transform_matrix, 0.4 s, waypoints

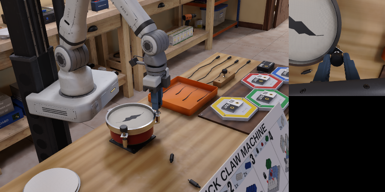R 485 -137 122, 0 0 -100, 8 100 0, 24. Base. Camera 823 -1017 673, -35 80 -48, 93 37 -5
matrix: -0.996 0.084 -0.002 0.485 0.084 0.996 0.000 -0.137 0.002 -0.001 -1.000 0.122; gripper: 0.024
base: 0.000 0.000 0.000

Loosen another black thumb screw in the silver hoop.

matrix: -0.950 -0.313 -0.002 0.486 -0.313 0.950 -0.002 -0.136 0.002 -0.001 -1.000 0.122; gripper: 0.000
base: 0.000 0.000 -0.001
